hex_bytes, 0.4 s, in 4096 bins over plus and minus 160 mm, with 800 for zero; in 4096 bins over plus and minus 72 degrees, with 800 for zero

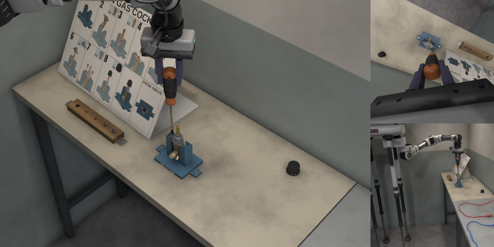R -40 761 941, 1 100 -1, -99 1 14, 31. Base. Camera 1025, 0 69 72, 100 1 0

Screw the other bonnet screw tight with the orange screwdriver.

8057FF8478017FC69BFFF800800800
